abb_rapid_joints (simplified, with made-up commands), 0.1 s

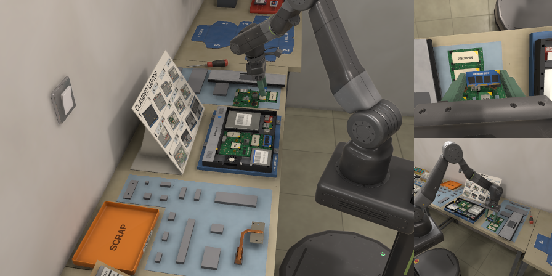R joints 18 47 79 -10 65 -32, 511 -251 863, -23 -8 -97, -33 95 0, 62. Torso joints 416. Base. Camera -28 1139 1744, 40 -69 -60, -87 -48 -2
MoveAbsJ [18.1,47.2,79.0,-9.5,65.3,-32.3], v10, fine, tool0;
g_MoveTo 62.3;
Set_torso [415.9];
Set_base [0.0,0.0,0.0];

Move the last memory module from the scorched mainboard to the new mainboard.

MoveAbsJ [13.6,43.8,85.1,-8.5,63.5,-28.0], v300, fine, tool0;
g_MoveTo 52.3;
Set_base [-0.1,0.2,0.0];
